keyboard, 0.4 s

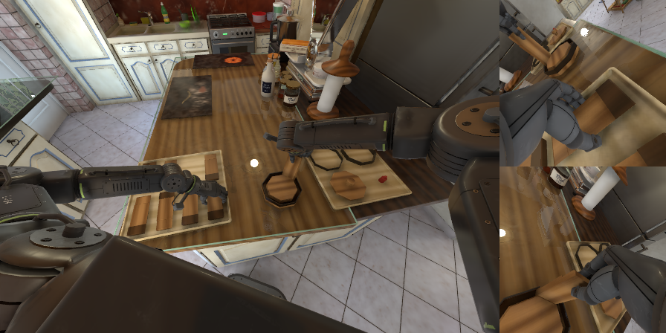R 165 472 402, 3 100 -2, 66 0 75, 3, tips 13 28 105, 20 43 106, 5 46 105, -9 36 47, -18 35 43. L -134 593 291, 0 100 0, -98 0 -20, 53, tips 13 -6 104, 18 -71 105, 3 -72 105, -10 -71 102, -22 -70 93. Base. Head 18 52. Camera 611, 0 79 61, 100 0 0

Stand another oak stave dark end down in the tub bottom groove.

R> x3 L> x2 thumb 0 4 0 index 0 -1 0 middle 0 2 0 ring 0 -2 0 little 0 4 0
